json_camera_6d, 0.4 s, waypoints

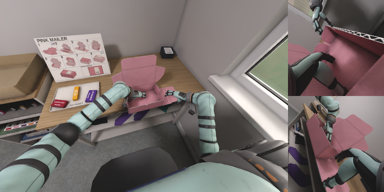R 180 20 641, -28 33 90, -74 -67 1, 67, tips 13 -1 105, 18 79 105, 4 79 105. L -46 21 679, -10 38 92, -95 25 -20, 81, tips 13 16 101, 18 -94 101, 3 -93 103. Base. Camera 1369, 3 -59 -80
{"right": {"position": [0.180, 0.020, 0.641], "rotation": [-0.606, 0.668, -0.432, -0.744, -0.668, 0.010], "gripper": 0.067, "thumb": [0.013, -0.001, 0.105], "index": [0.018, 0.079, 0.105], "middle": [0.004, 0.079, 0.105]}, "left": {"position": [-0.046, 0.021, 0.679], "rotation": [0.304, 0.891, -0.337, -0.948, 0.246, -0.203], "gripper": 0.081, "thumb": [0.013, 0.016, 0.101], "index": [0.018, -0.094, 0.101], "middle": [0.003, -0.093, 0.103]}, "base": [0.000, 0.000, 0.000]}

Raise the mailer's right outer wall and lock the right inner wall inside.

{"right": {"position": [0.204, 0.036, 0.624], "rotation": [-0.806, 0.498, -0.320, -0.540, -0.840, 0.053], "gripper": 0.067, "thumb": [0.013, -0.001, 0.105], "index": [0.018, 0.079, 0.105], "middle": [0.004, 0.079, 0.105]}, "left": {"position": [-0.048, 0.027, 0.688], "rotation": [0.303, 0.890, -0.341, -0.947, 0.240, -0.214], "gripper": 0.081, "thumb": [0.017, 0.007, 0.103], "index": [0.021, -0.087, 0.104], "middle": [0.003, -0.094, 0.103]}, "base": [0.000, 0.000, 0.000]}
